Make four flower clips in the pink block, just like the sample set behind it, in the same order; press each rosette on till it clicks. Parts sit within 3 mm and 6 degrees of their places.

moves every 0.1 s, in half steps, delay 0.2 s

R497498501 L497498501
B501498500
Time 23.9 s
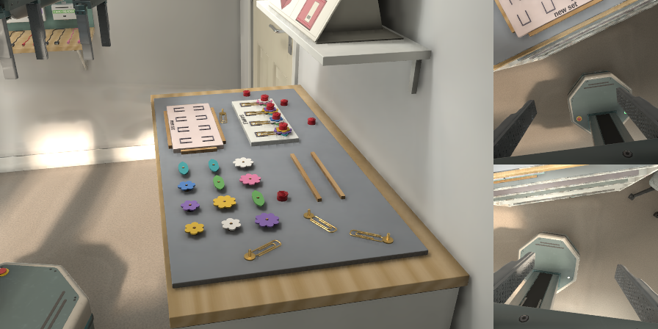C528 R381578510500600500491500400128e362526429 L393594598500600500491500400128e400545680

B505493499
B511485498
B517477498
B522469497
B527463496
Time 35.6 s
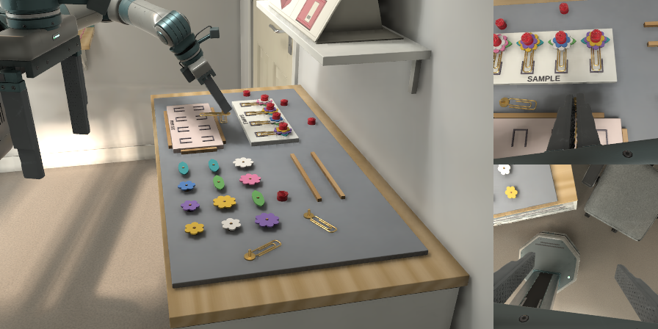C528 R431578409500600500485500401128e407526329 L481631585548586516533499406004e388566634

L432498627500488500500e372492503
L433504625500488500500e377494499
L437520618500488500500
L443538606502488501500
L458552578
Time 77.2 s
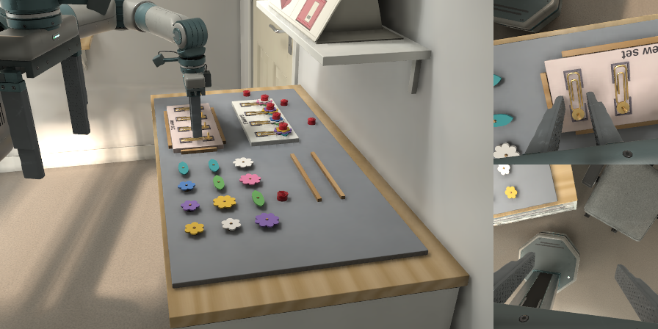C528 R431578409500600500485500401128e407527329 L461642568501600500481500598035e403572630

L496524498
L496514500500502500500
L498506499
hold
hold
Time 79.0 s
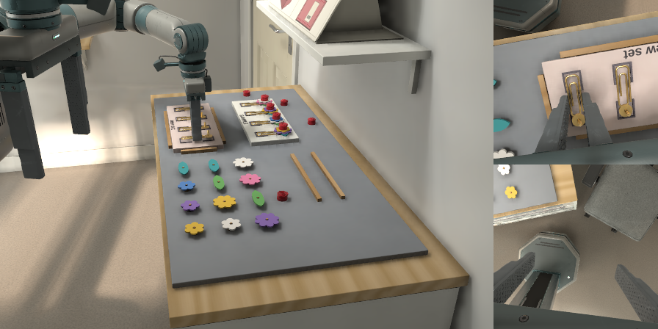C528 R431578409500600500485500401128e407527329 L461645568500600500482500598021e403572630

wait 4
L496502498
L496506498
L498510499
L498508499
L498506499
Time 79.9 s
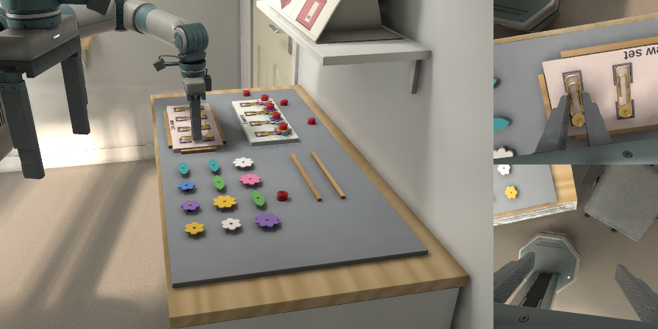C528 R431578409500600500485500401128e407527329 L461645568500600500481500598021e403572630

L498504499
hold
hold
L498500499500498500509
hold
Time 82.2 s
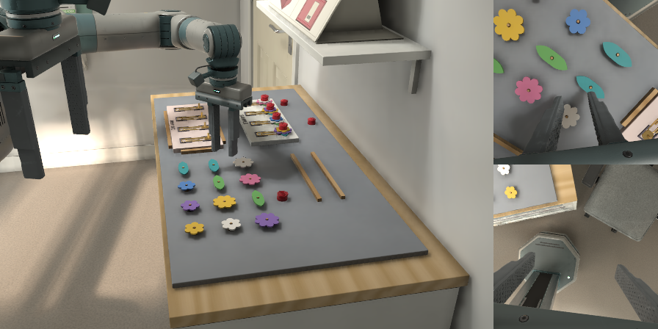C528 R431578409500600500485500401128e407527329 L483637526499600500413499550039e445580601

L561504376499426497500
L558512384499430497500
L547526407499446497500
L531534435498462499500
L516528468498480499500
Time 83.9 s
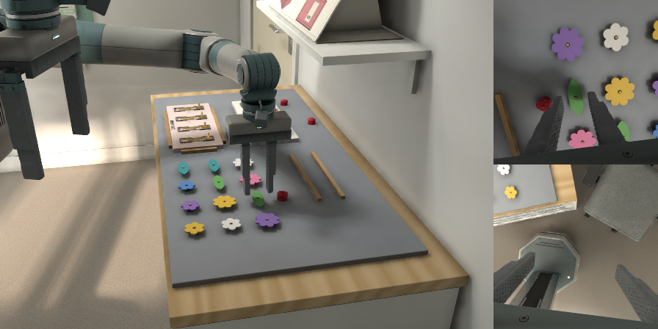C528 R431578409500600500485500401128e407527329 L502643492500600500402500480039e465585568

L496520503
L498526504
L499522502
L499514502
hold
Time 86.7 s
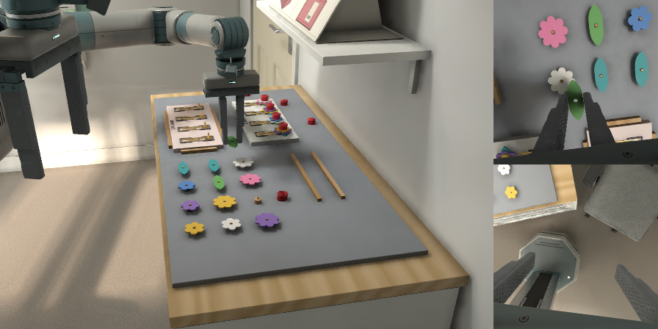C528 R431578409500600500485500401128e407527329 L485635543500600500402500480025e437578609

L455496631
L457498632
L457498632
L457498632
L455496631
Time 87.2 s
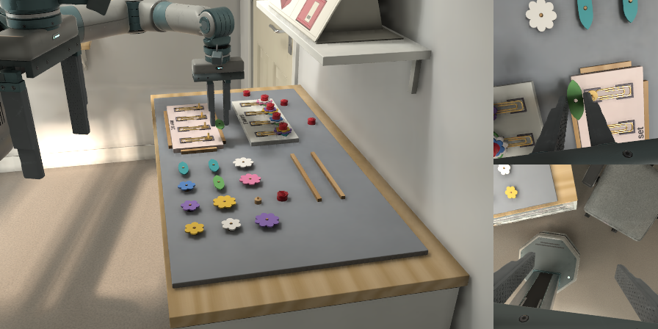C528 R431578409500600500485500401128e407527329 L476636571500600500402500480025e414573625

L455496631
L455498631
L457498632
L457498632e421476517
L458502629
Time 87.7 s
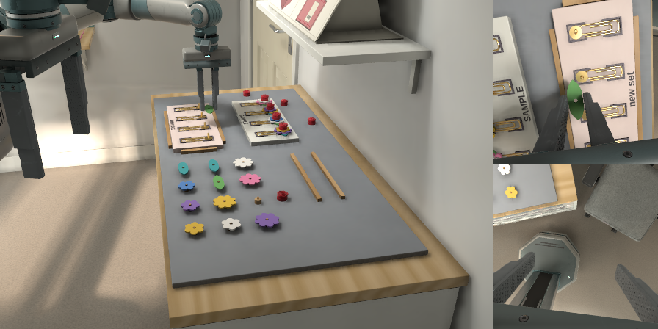C528 R431578409500600500485500401128e407527329 L467636599500600500402500480025e391567633

L460510621
L465522596
L474530568
L485524537
hold
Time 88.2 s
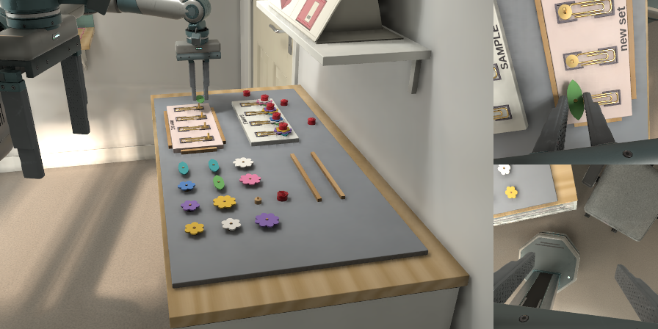C528 R431578409500600500485500401128e407527329 L459638624500600499402499480025e376562635

hold
hold
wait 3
L498496495
hold
hold
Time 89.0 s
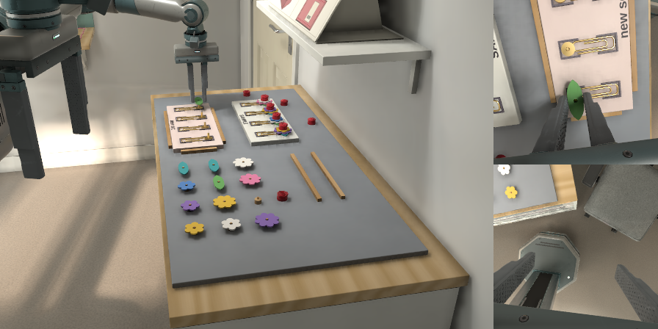C528 R431578409500600500485500401128e407527329 L458641628500600500402500480025e374561635

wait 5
L498498499
L498500499
L498504499
L498508499
L498510499
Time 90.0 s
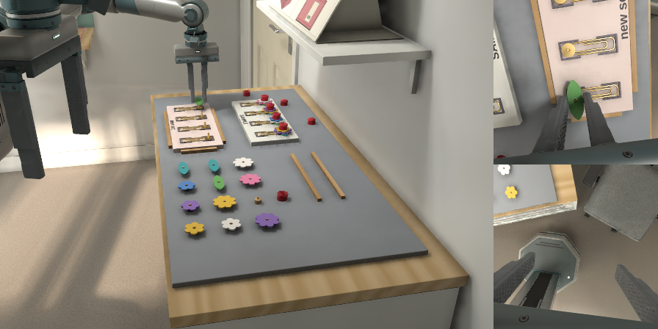C528 R431578409500600500485500401128e407527329 L458641627500600500402500480025e374561635

L498510499
L498510499
L498510499
L496512498
L497512496
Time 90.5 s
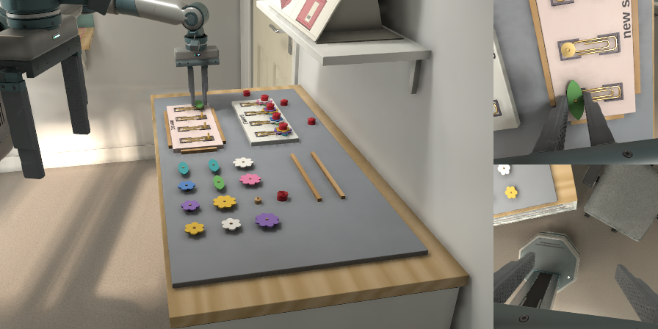C528 R431578409500600500485500401128e407527329 L458644627500600500402500480025e375561635

L497510496
hold
L498500499
hold
hold
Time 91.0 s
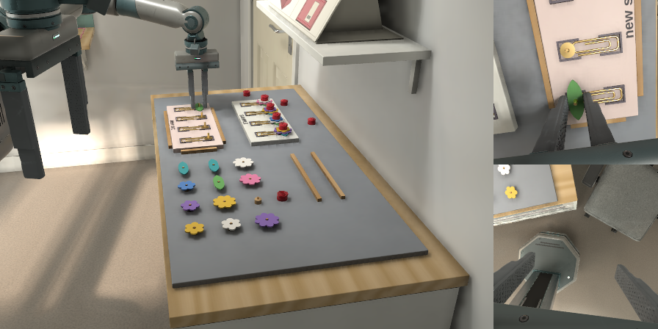C528 R431578409500600500485500401128e407527329 L458646627500600500402500480025e375561635

L498498499500500500510
hold
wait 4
L497474496
L497452488
L496442452
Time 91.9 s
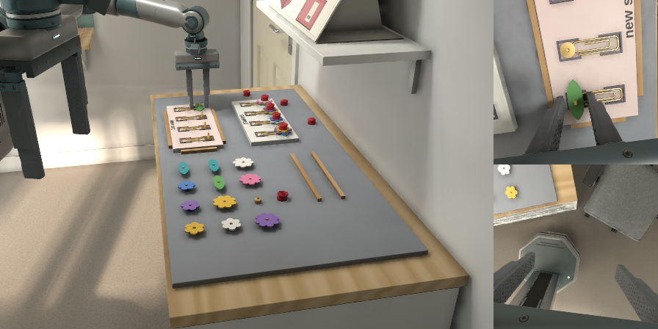C528 R431578409500600500485500401128e407527329 L458646627499600500402499480035e375561635

L496450412
L496468378
L497482363
L496492356
L494498355500500500504
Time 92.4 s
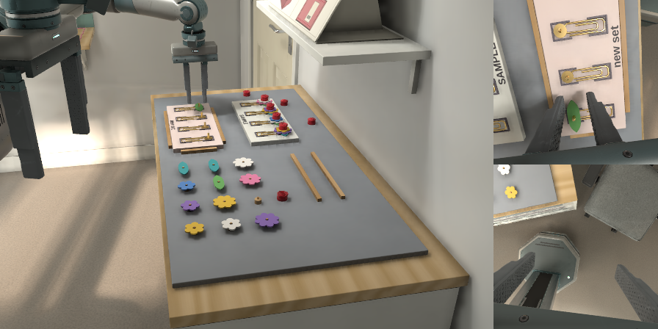C528 R431578409500600500485500401128e407527329 L458637613500600500402500480035e376561635

L494498355
L494498355
L494498355
L494498355
L494498355e613534463
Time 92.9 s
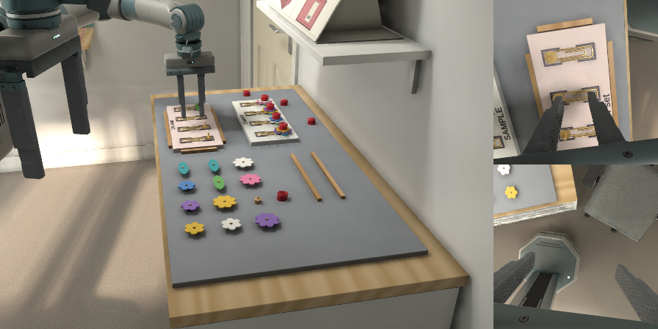C528 R431578409500600500485500401128e407527329 L457636582500600501402500480039e388566634

L494498355
L494498355
L494500355
L495504358
L495512367
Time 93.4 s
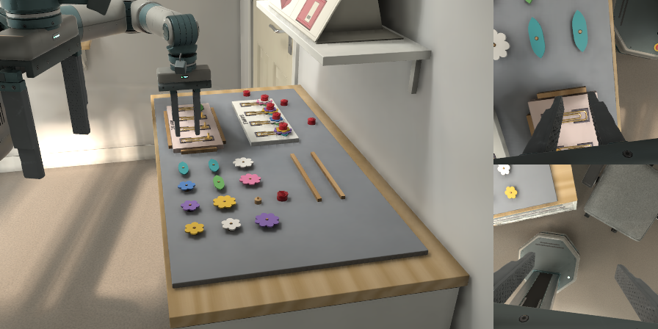C528 R431578409500600500485500401128e407527329 L457637552500600501402500480039e412573626

L495526395
L495536427
L495530460e530516474
Le511508490
L498502495498500499500
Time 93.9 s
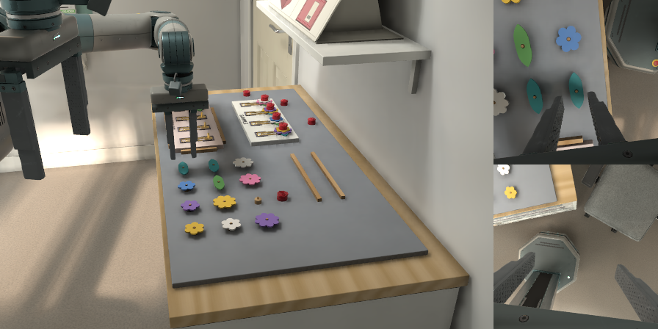C528 R431578409500600500485500401128e407527329 L457641529500600501402500480039e434582611

hold
R498500499
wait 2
L497498501
L498500504
hold
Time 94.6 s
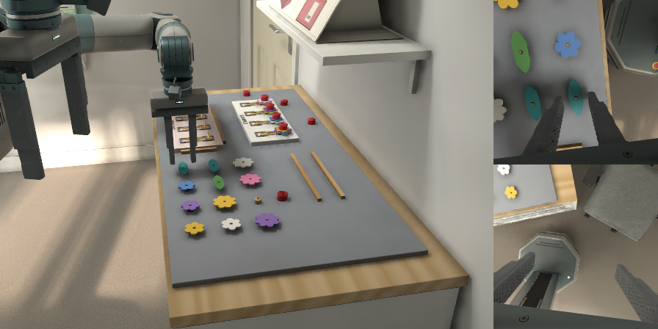C528 R431578409500600500485500401128e407526329 L457643528500600500402500480039e436583609

hold
hold
hold
L498508499
L497518501
L496526500500502500500
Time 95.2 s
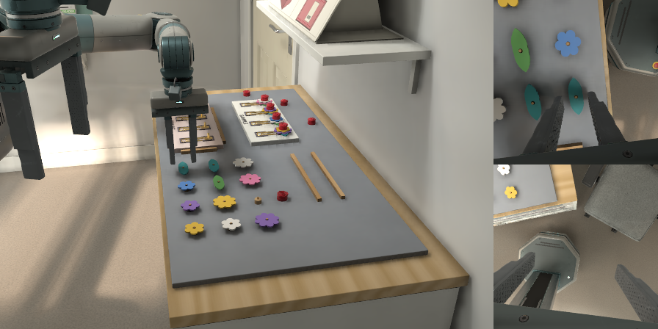C528 R431578409500600500485500401128e407526329 L457643528500600500402500480039e435583610

L496524500
L498516499
hold
hold
hold
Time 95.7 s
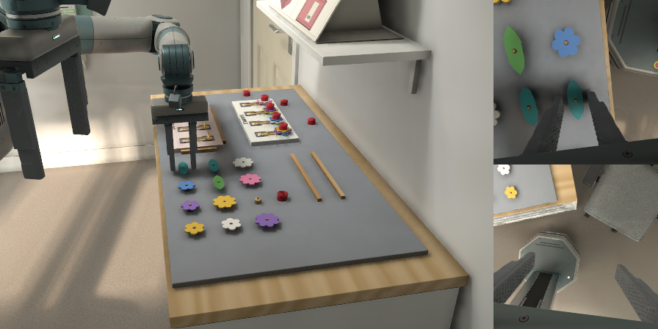C528 R431578409500600500485500401128e407526329 L456647528500600500402500481039e434585610

L498498499500500500481
hold
hold
hold
hold
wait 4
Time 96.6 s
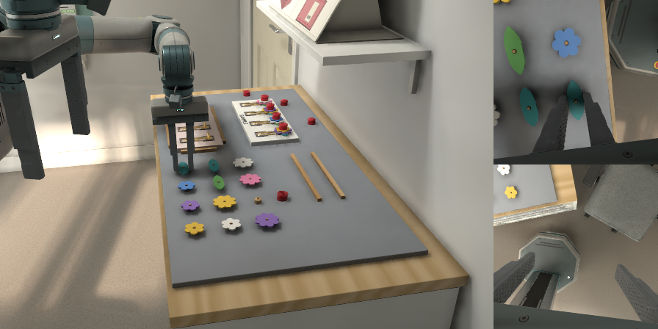C528 R431578409500600500485500401128e407526329 L457648528500600500402500481025e435585610

hold
L497476501
L498454508
L501440536
L504444571
L506460603
L506478622
L507492630
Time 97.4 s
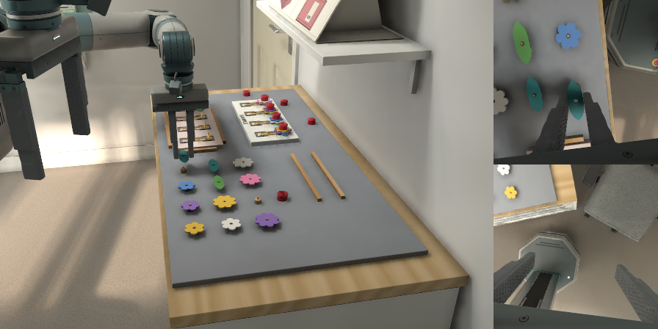C528 R431578409500600500485500401128e407526329 L457640533500600500402500481025e431580613

L508496632
L508498632501500498500
L508498632
L508498632
L508496632
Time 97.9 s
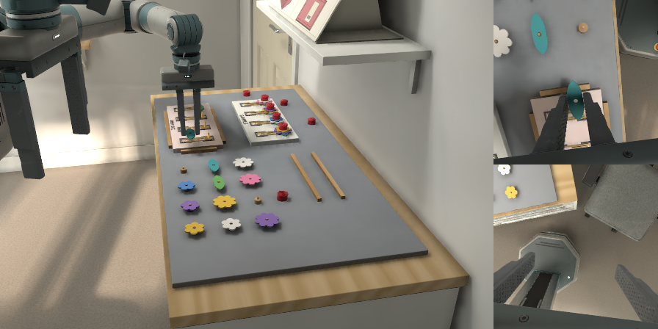C528 R431578409500600500485500401128e407527329 L459637560499600499402499481025e408573628

L508498632
L508498630
L508502628
L507504621e455488510
L503512599e468494507
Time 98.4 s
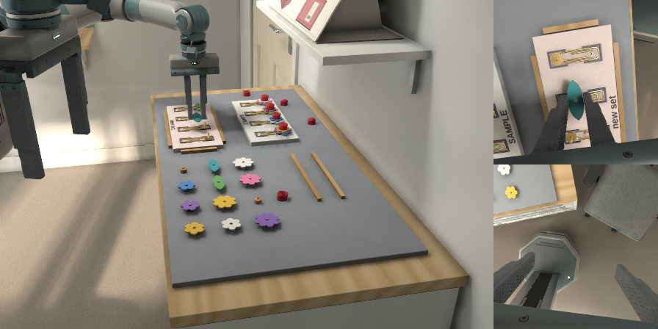C528 R431578409500600500485500401128e407527329 L461637588500600499402499481025e389566634

L503518572e481498502
L501514540e493498501
L499508517e499502502
hold
hold
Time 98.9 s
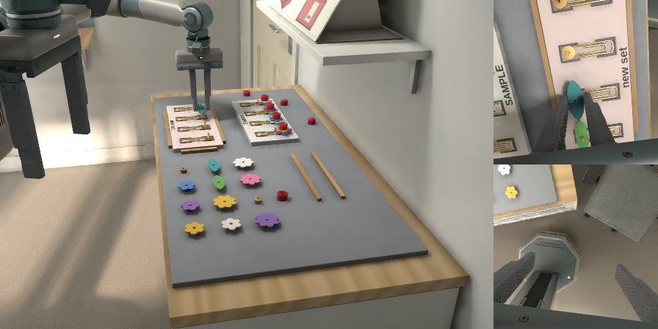C528 R431578409500600500485500401128e407527329 L462640608500600499402500481025e382563635

hold
hold
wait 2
L500496496
hold
hold
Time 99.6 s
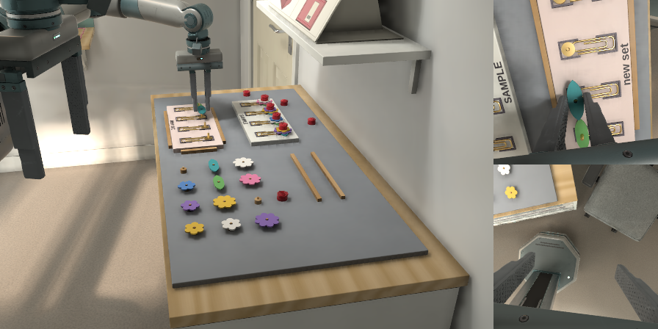C528 R431578409500600500485500401128e407527329 L462641608500600500402500481025e381564635

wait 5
L496498498
L496500498
L494504499
L496506498
L496508498
L498508499
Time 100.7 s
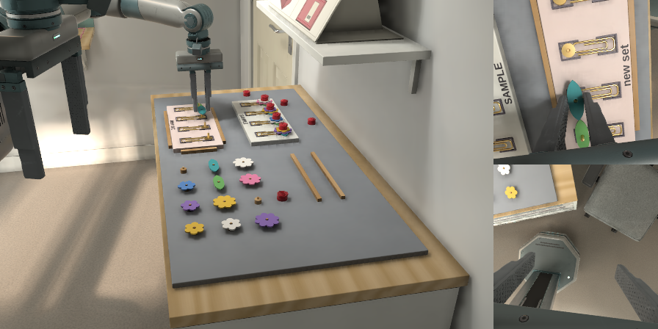C528 R431578409500600500485500401128e407527329 L462641608500600500402500481025e381564635

L498510499
L498510499
L498508499
L498508499
L498508499
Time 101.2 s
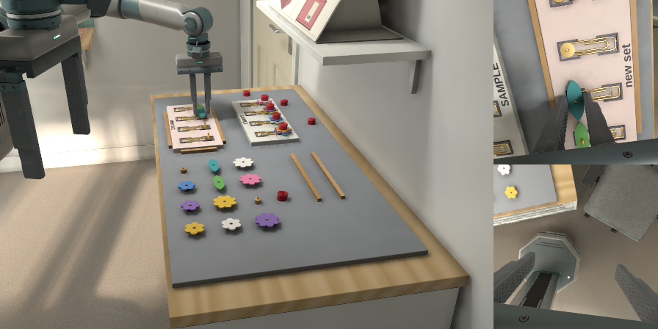C528 R431578409500600500485500401128e407527329 L462643608500600500402500481025e381564635

L497510496
hold
hold
L498500499
hold
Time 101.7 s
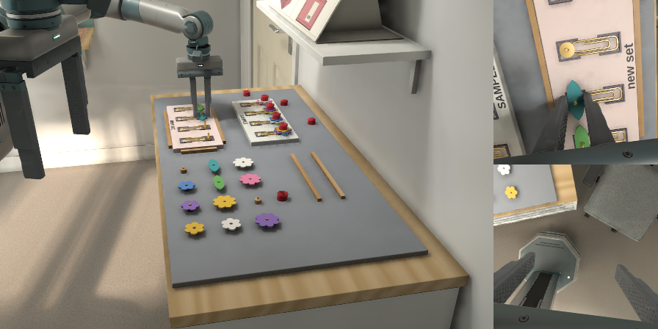C528 R431578409500600500485500401128e407527329 L462646608500600500402500481025e382564635

hold
L498498499
L498498499500500500510
hold
hold
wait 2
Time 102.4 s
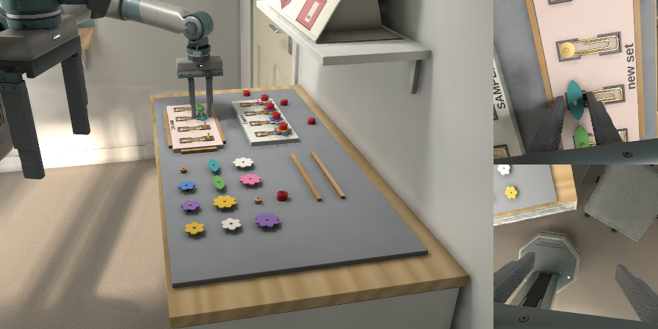C528 R431578409500600500485500401128e407527329 L462646608500600500402500481035e382564635

hold
L498474495
L500452487
L505442452
L513450413
L518468378
L521484364500500500504
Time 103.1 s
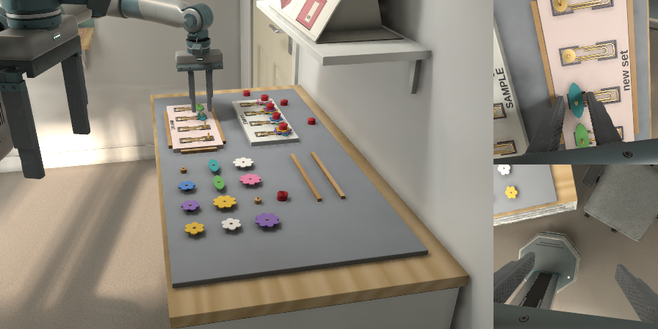C528 R431578409500600500485500401128e407527329 L462639604500600500402500481035e382564635

L521494359
L522496357
L522498357e613534459
L522498357
L522498357
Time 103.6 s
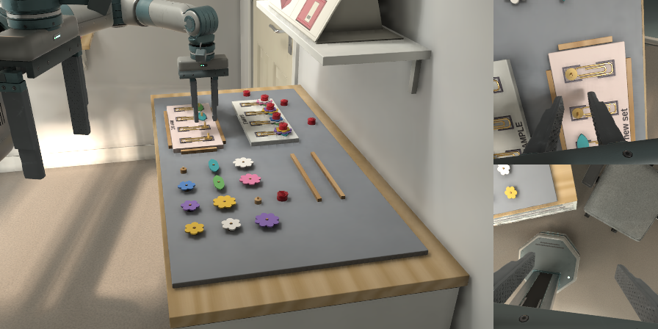C528 R431578409500600500485500401128e407527329 L467637576500600500402500481039e400570631

L522496357
L521496355
L522496357
L522498357e617522403
L522500357500498500500
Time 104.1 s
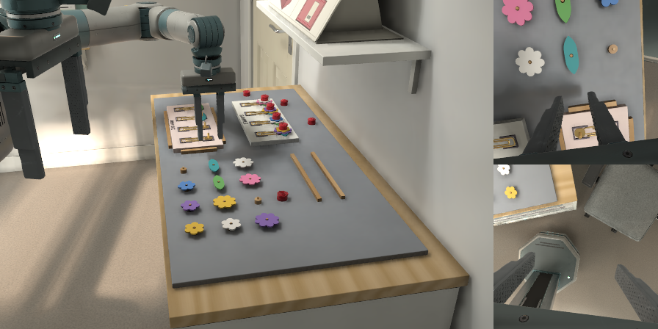C528 R431578409500600500485500401128e407527329 L473637545500600500402500481039e425577618

L521506359
L519514367
L514526396
L508536428
L502530463
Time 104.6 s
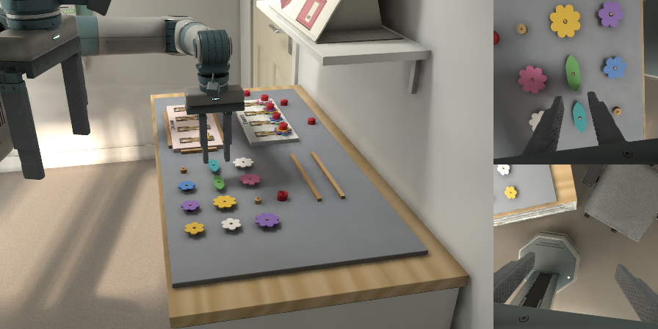C528 R431578409500600500485500401128e407527329 L478638516500600501402500480039e448582597

hold
hold
hold
L498498499
hold
L498504499
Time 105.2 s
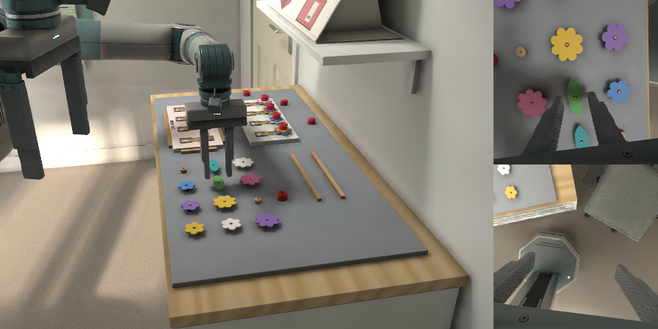C528 R431578409500600500485500401128e407527329 L479643510500600500402500480039e453586590

L499514502
L499522502
L499526502
L499520502
hold
hold
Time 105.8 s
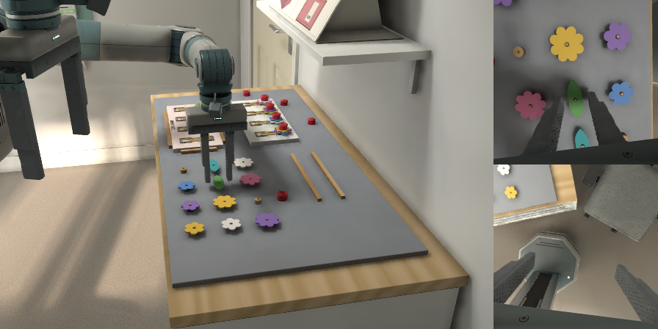C528 R431578409500600500485500401128e407527329 L479646510500600500402500480039e452587590

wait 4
L497500501
hold
hold
L497498501
hold
hold
L499498502500500500481
hold
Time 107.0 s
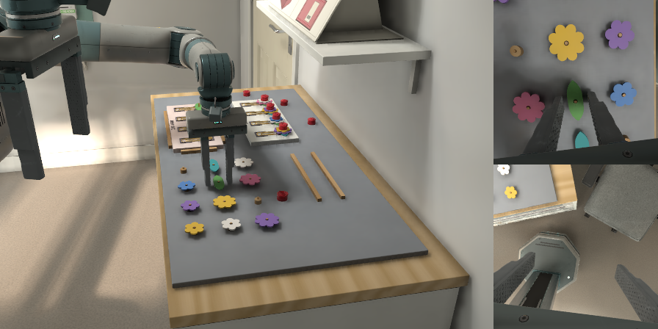C528 R431578409500600500485500401128e407527329 L479648510500600500402500480039e452588590

hold
L498498499
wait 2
L497476501
L497454507
L492440536
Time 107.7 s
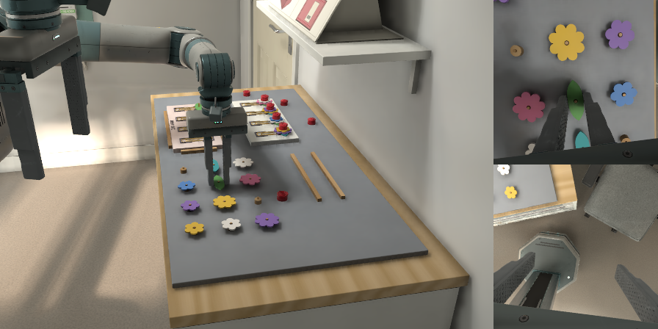C528 R431578409500600500485500401128e407527329 L479648510500600500402500480025e452588590

L487442569
L479460603
L478478620
L476492628e410474595
L475498630
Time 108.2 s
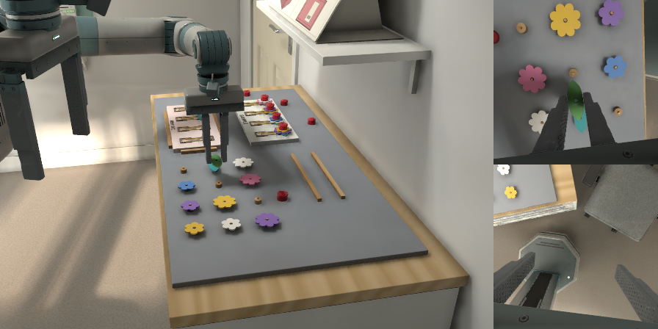C528 R431578409500600500485500401128e407527329 L477638522500600500402500480025e447583598

L475498630
L475498630
L475498630
L477498631
L477498631
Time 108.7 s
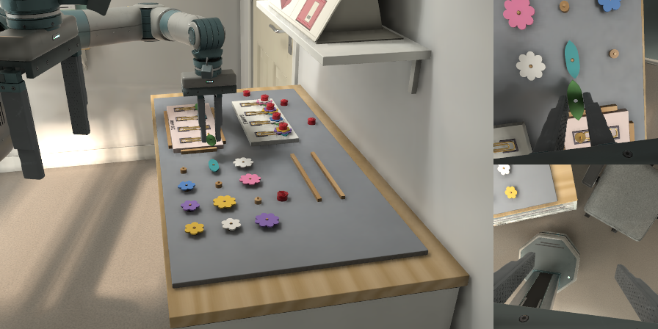C528 R431578409500600500485500401128e407527329 L472637550500600500402500480025e426577618

L475498630
L475500626
L476504619
L480512597
L486518571
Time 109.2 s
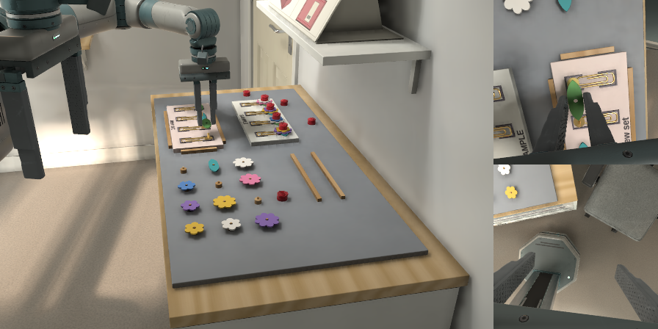C528 R431578409500600500485500401128e407527329 L467638577500600499402500480025e403571630

L492516540
hold
hold
hold
hold
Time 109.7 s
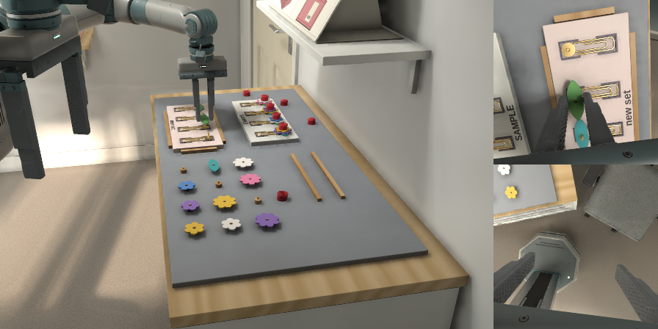C528 R431578409500600500485500401128e407527329 L465641589500600500402500480025e393568633

hold
hold
L497498496
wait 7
L499500497
L499502497
L499508497
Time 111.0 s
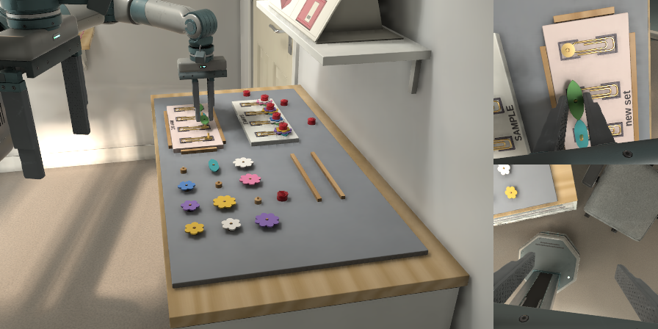C528 R431578409500600500485500401128e407527329 L465641589500600500402500480025e392568633

L499510497
L498512499
L498510499
L498510499
L498510499
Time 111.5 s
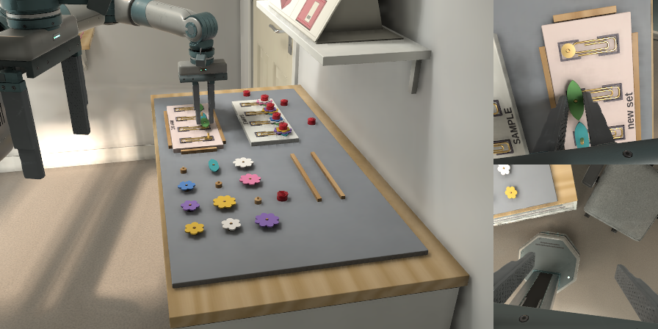C528 R431578409500600500485500401128e407527329 L465643589500600500402500480025e393568633

L497512496
L497510496
hold
hold
hold
